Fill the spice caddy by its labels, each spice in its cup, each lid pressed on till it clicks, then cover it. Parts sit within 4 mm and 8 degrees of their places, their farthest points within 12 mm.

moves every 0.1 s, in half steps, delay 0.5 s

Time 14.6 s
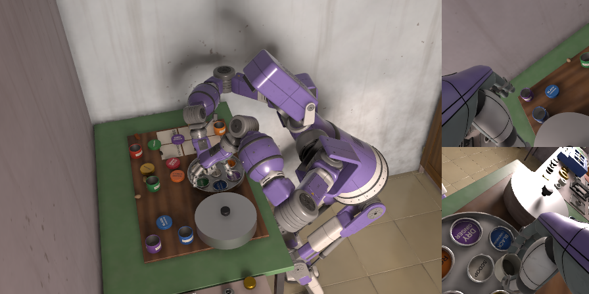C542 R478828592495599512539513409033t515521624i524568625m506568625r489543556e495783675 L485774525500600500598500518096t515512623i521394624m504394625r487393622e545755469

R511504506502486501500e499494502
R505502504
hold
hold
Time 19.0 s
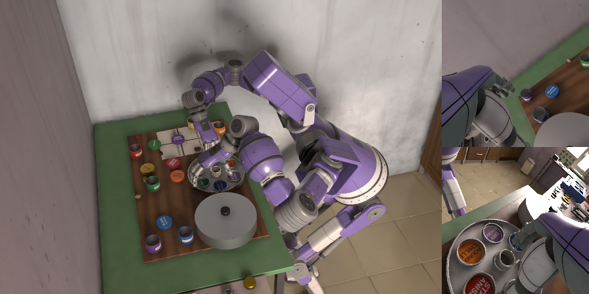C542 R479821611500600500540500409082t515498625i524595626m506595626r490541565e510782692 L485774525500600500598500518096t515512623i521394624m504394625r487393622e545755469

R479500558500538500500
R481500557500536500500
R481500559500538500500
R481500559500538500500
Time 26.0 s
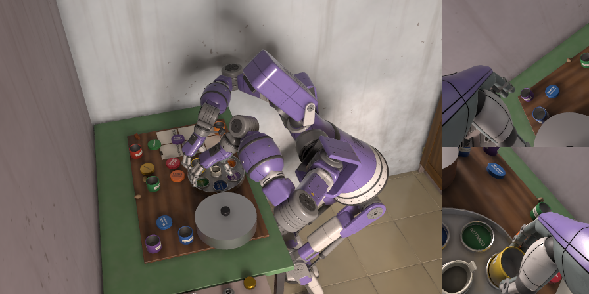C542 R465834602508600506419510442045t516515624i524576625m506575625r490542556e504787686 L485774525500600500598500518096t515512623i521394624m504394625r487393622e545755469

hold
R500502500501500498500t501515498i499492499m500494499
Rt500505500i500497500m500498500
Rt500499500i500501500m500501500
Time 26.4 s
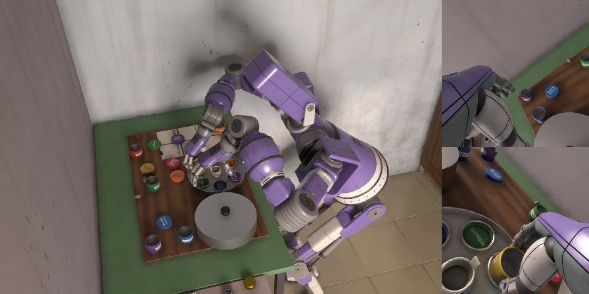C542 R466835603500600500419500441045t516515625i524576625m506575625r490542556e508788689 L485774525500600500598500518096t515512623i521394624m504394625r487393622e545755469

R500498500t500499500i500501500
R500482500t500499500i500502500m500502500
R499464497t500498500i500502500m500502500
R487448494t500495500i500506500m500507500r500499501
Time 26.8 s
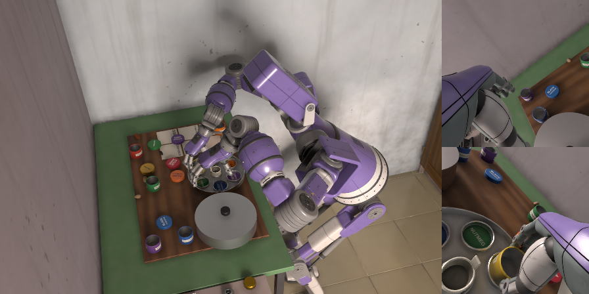C542 R465835603500600500419500441045t516515625i524576625m506575625r490542556e508788689 L485774525500600500598500518096t515512623i521394624m504394625r487393622e545755469

R471442486500502500500t500491500i500511500m500511500r500499505
R441458474500504500500t500487500i499515500m500515500r500498506e461482464
R416478462500506500500i499512500m500512500r500499506e448488445
R405494456r500499505e447496436
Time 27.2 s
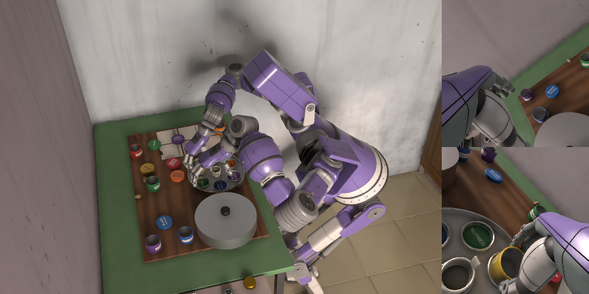C542 R465833603500600500419500442050t515513625i524578626m506577626r490542556e508787689 L485774525500600500598500518096t515512623i521394624m504394625r487393622e545755469

R402498453500506500500
R399504454499506502500r500500502
R403510456499506502500
R416518462499506502500
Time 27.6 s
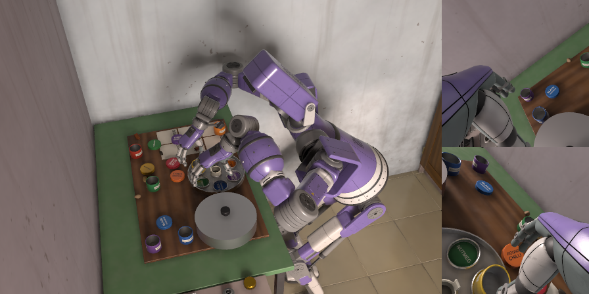C542 R454823598500600500417500444079t515500625i524594626m506593626r490540562e500784682 L485774525500600500598500518096t515512623i521394624m504394625r487393622e545755469

R428522468
R449524477e484506459
R467520485501502503500
R484512492
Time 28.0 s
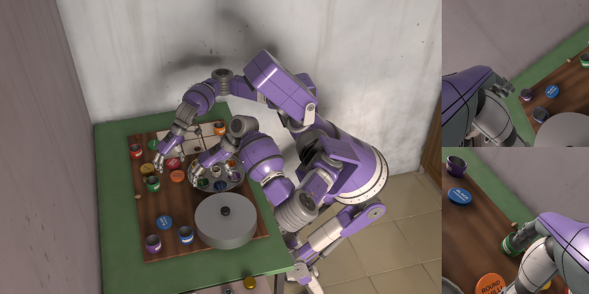C542 R436823589501600500416501446083t515498625i523596626m506595626r490540566e490785666 L485774525500600500598500518096t515512623i521394624m504394625r487393622e545755469

hold
hold
hold
E491503
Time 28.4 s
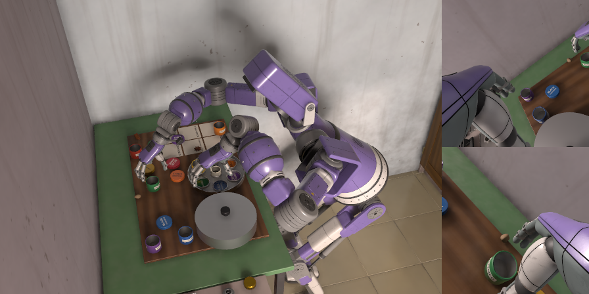C542 R422828583501600500414501448083t515498625i523596626m506595626r490540566e485786656 L485774525500600500598500518096t515512623i521394624m504394625r487393622e545755469

E468511
E436521
E409530
E399533
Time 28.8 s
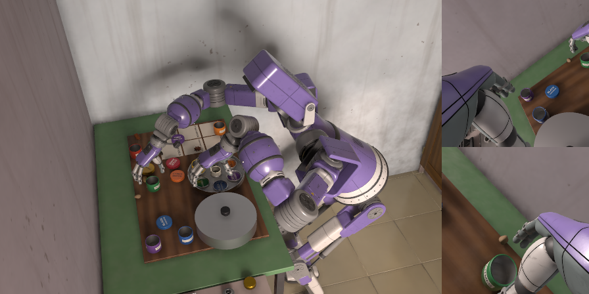C542 R421828582500600501414501449083t515498625i523596626m506595626r490540566e485786656 L485774525500600500598500518096t515512623i521394624m504394625r487393622e545755469

E411529
E439520
hold
hold
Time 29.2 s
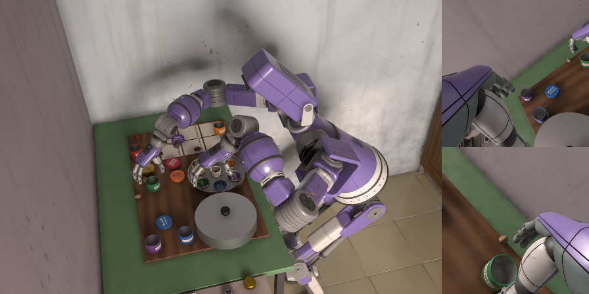C542 R421828582500600501414500449083t515498625i523596626m506595626r490540566e485786656 L485774525500600500598500518096t515512623i521394624m504394625r487393622e545755469

hold
hold
hold
hold
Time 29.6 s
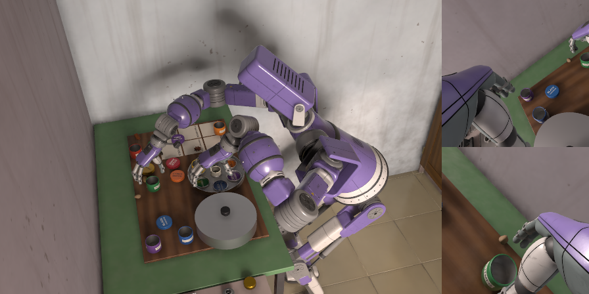C542 R421828582500600501414500449083t515498625i523596626m506595626r490540566e485786656 L485774525500600500598500518096t515512623i521394624m504394625r487393622e545755469

R502514500498500500500t500501500i500499500m500498500
R502528498t500507500i500494500m500493500
R502536498t500511500i500489500m500489500
R502534498t500510500i500490500m500488500
R502526498t500510500i500490500m500488500
R502512500t499510500i500489500m500488500
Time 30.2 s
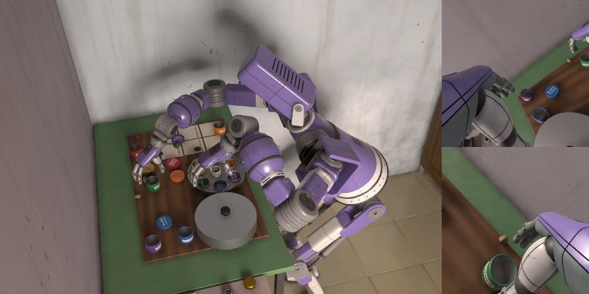C542 R421829582500600500414500449082t515498625i523596626m506595626r490540566e485787656 L485774525500600500598500518096t515512623i521394624m504394625r487393622e545755469

R500506500t499509500i500489500m500494500
R500502500t500499500i500495500m500499500
Rt500501499m500497499
Rt501510499i500495499m500493498r500500498
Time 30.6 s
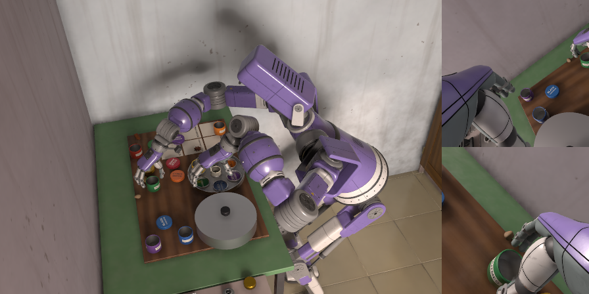C542 R421836582500600500414500449060t516509625i523584626m506583626r490540566e486790656 L485774525500600500598500518096t515512623i521394624m504394625r487393622e545755469

Rt501518497i499492498m500491497r500500497
Rt501519497i499491498m500491497r500500497
R500498500t501520496i499490498m500489497r500500497
R502488500t501520497r500500497
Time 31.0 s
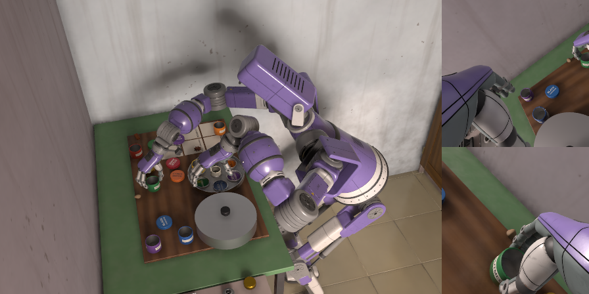C542 R421837582500600500414500449047t515513624i524575626m506575625r490540565e486790656 L485774525500600500598500518096t515512623i521394624m504394625r487393622e545755469

R506472501r500500497
R521456502r500500497
R537446502502500498500e504470520
R560446503503500495500r500501498e508468527
R580454503503500495500e511474532
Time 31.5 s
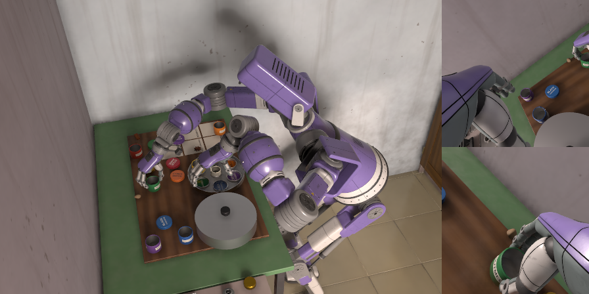C542 R422836582500600500414500449045t515514624i524575625m506575625r490540562e486790656 L485774525500600500598500518096t515512623i521394624m504394625r487393622e545755469

R595468503503500493500e514482534
R599482504503500493500m500490498r500501499e512488528
R599494504505500493500e512492526
R601500504505500493500e511494522
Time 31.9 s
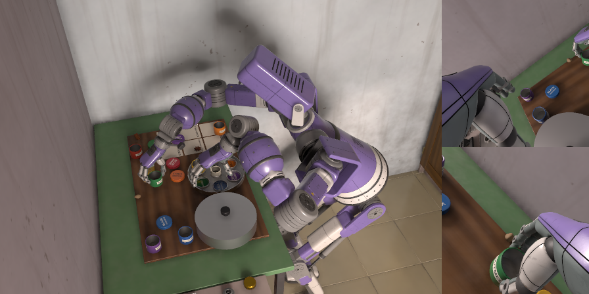C542 R427827582501600500414501449045t515514624i524574625m506574625r490540558e487785660 L485774525500600500598500518096t515512623i521394624m504394625r487393622e545755469

R591500504503500493500r500501499e510494518
R577500503503500493500
R556502502
R537502500
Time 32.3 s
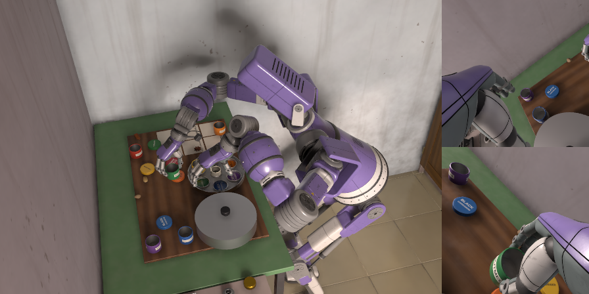C542 R447821583504600502414505449045t515514624i524574625m507575625r490542557e490782667 L485774525500600500598500518096t515512623i521394624m504394625r487393622e545755469

R518500500502500498500
hold
hold
hold
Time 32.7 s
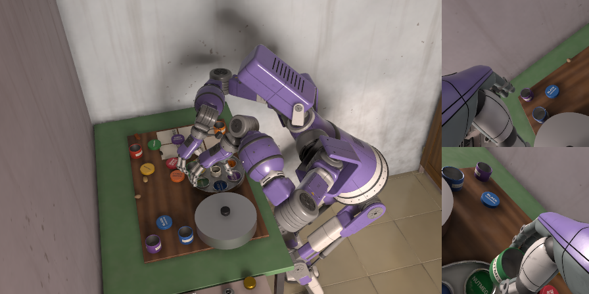C542 R466821584508600504414509449045t515514624i524574625m507575626r490543556e491781669 L485774525500600500598500518096t515512623i521394624m504394625r487393622e545755469

R500522500
R500544500
R500556500
R500554500
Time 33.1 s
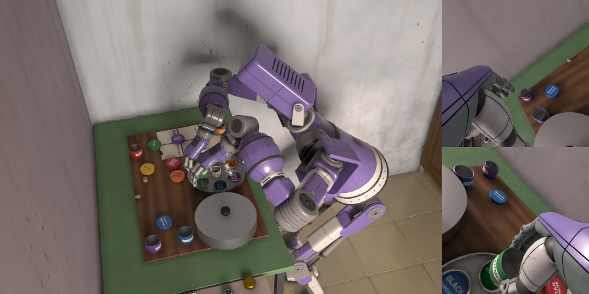C542 R469821584509599505414510449045t515514624i524574625m507575626r490543556e491781669 L485774525500600500598500518096t515512623i521394624m504394625r487393622e545755469

R500538500
R500520500
R498510498498500502500
R498508498497500505500
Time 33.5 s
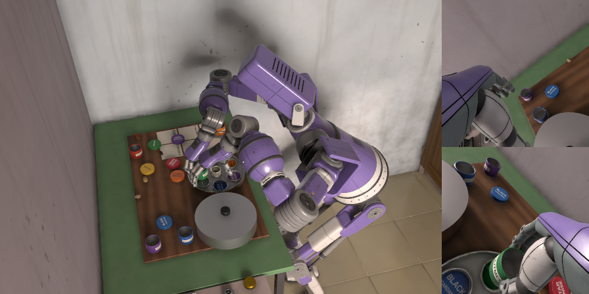C542 R469827584509599505414511449045t515514624i524574625m507575626r490543556e491785669 L485774525500600500598500518096t515512623i521394624m504394625r487393622e545755469

R503506503494500510500
R508506507491500514500e513504522
R507504505492500512500
hold
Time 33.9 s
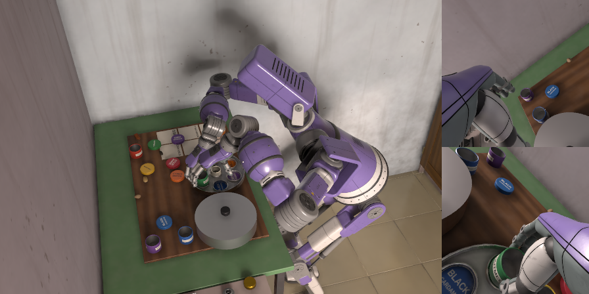C542 R469834584509599505414510449045t515514624i524574625m507575626r490543556e492788670 L485774525500600500598500518096t515512623i521394624m504394625r487393622e545755469

hold
hold
Rt501510499i499495499m500495499
R500502500t500499500i500499500m500499500
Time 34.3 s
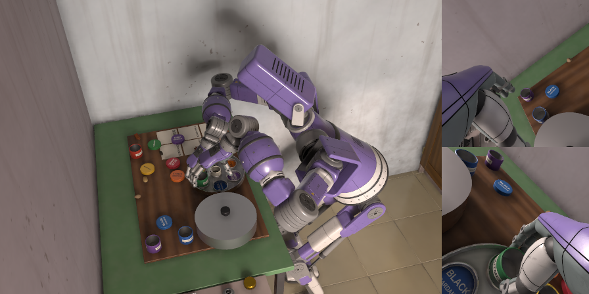C542 R470835584501600500414501449045t515514624i524574625m507575625r490543556e494790673 L485774525500600500598500518096t515512623i521394624m504394625r487393622e545755469

Ri500501500m500501500
R500498500t500499500i500502500m500502500
R500480500t500499500i500503500m500502500
R498460500t500498500i500503500m500503500
R491442506t500493500i500509500m500509500r500499504
R479436515t500489500i500513500m500514500r500498506
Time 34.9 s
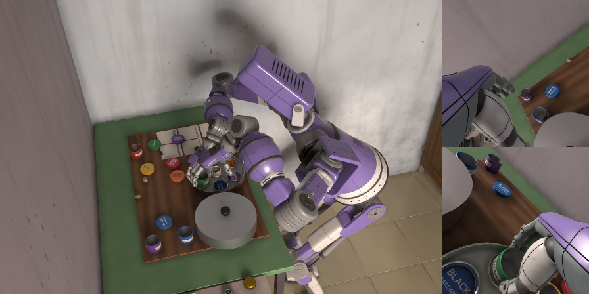C542 R470835584500600500414500449048t515512624i524575625m507575626r490543556e494790673 L485774525500600500598500518096t515512623i521394624m504394625r487393622e545755469

R448450534500498500500t500487500i499515500m500515500r500498507
R419476551t500493500r500499505
R407490560500498500500t500497500r500499504e524492534
R404496564500496500500i500501500e520492526
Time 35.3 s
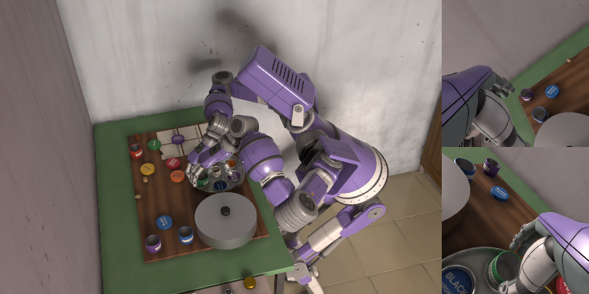C542 R469828585500600500414500449056t515509624i524580625m507580626r490542557e494786673 L485774525500600500598500518096t515512623i521394624m504394625r487393622e545755469

R405498562
R403502563500498500500
R405502562500496502500
R405502562
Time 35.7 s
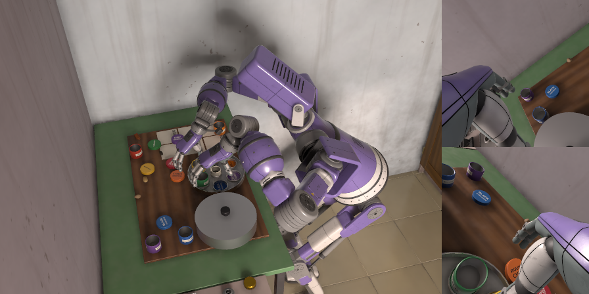C542 R454821594500600500415500448082t515498624i523595625m507595626r490540565e498783679 L485774525500600500598500518096t515512623i521394624m504394625r487393622e545755469

R405504562500498502500
R405508562500498500500
R407512562500496502500
R407516562500496502500
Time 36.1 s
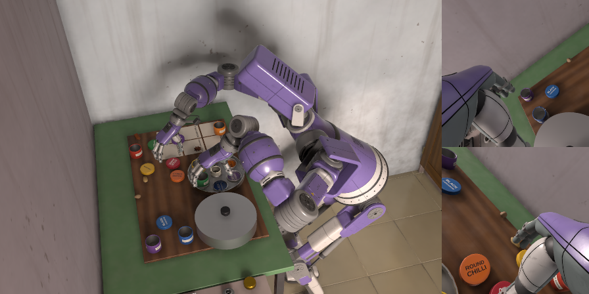C542 R434821607501600500416500445082t515498625i524595626m507595626r490540566e499783680 L485774525500600500598500518096t515512623i521394624m504394625r487393622e545755469

R416520554
R430524544502498502500
R452522531
R469516519
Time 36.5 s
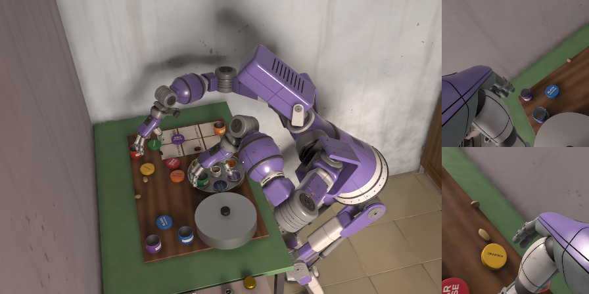C542 R414823621501600499418500443082t515498625i524595626m507595626r490540566e495784675 L485774525500600500598500518096t515512623i521394624m504394625r487393622e545755469

R486508509
hold
hold
R500500500500500500500
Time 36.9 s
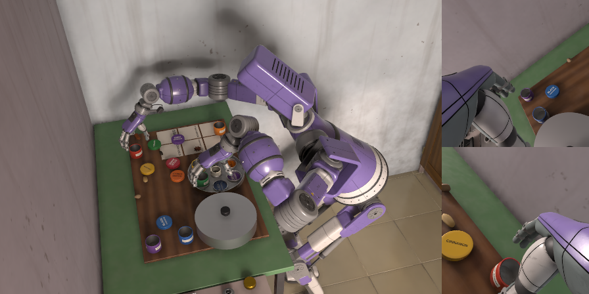C542 R399827630501600499419500442082t515498625i524595626m507595626r490540566e488786664 L485774525500600500598500518096t515512623i521394624m504394625r487393622e545755469

hold
hold
R502514498t500502500i500498500m500498500
R502528498t500508500i500492500m500492500e503508503
R502536498t500511500i500489500m500489500e503510503
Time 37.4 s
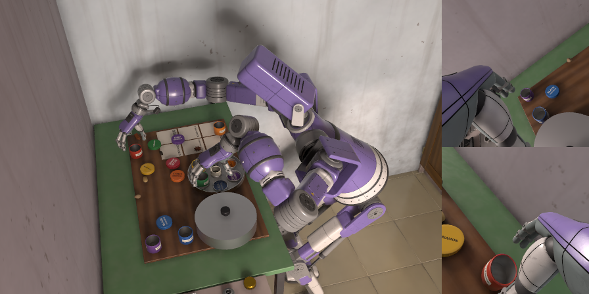C542 R397828632500600500419500442082t515498625i524595626m507595626r490540566e487786662 L485774525500600500598500518096t515512623i521394624m504394625r487393622e545755469

R502534498t500511500i500489500m500489500
R502526498t500510500i500489500m500488500
R502514498t500510500i500488500m500487500
Rt500510500i500490500m500494500
Rt500498500i500499500
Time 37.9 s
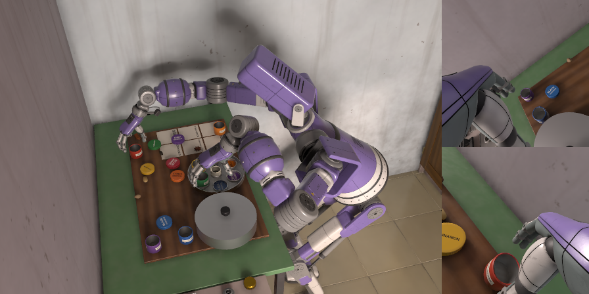C542 R397832631500600500419500442072t515503625i524590626m507590626r490540566e488787662 L485774525500600500598500518096t515512623i521394624m504394625r487393622e545755469

Rt501505499i500498499m500496498
Rt501513498i499494498m499492497r500500497
Rt502520497i499492498m499491497
Rr500500497
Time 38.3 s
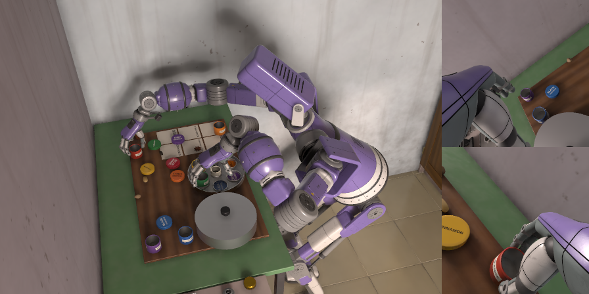C542 R398836631500600500419500442048t515514625i524576626m507576626r490540566e488789662 L485774525500600500598500518096t515512623i521394624m504394625r487393622e545755469

R500498500t501520497i499490499m500490498r500500497
R502488500500498500500
R508474498500496500500r500500497
R525460494500490500500
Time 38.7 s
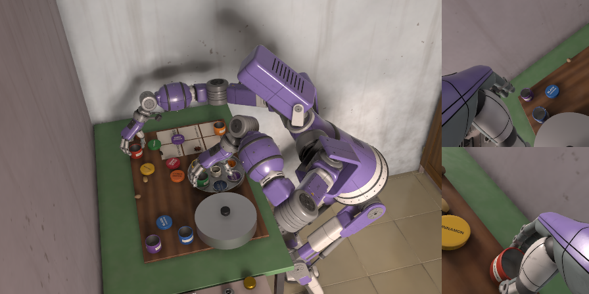C542 R398837631500600500419500442046t515514624i524575625m506575625r490540564e488789662 L485774525500600500598500518096t515512623i521394624m504394625r487393622e545755469

R545452492500482500500r500501497
R565454488502474498500
R580458484502468498500
R588468482502466498500r500501499
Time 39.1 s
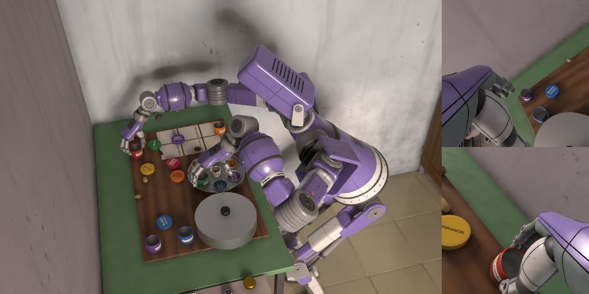C542 R398835631500600500419500441045t515514624i523575625m506575625r490540561e488788663 L485774525500600500598500518096t515512623i521394624m504394625r487393622e545755469

R590476482503464495500e533490546
R588484480503464495500e529488539
R590488480501464496500r500501499
R590494482502464498500
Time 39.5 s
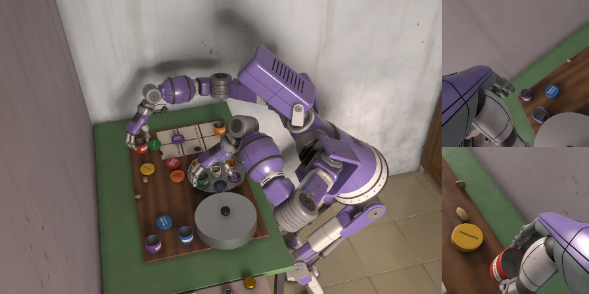C542 R409826629501600501429501430045t515514624i523575625m506575625r490541557e494786673 L485774525500600500598500518096t515512623i521394624m504394625r487393622e545755469

R588496482503464497500
R588498482503464497500
R588500482503464497500
R590502480502464498500
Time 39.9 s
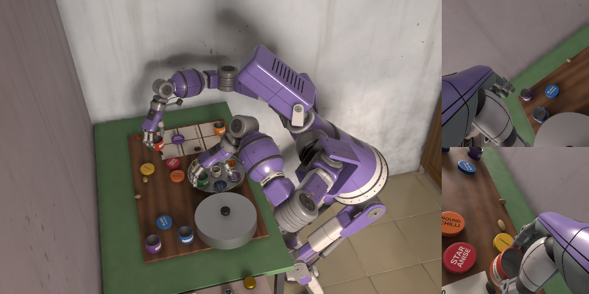C542 R428821625501600504449504414045t515514624i523575625m506575625r490542557e501784683 L485774525500600500598500518096t515512623i521394624m504394625r487393622e545755469

R588502480502464498500
R590502482503464497500e518494515
R586502483503464497500e515492513
R579502485502468498500
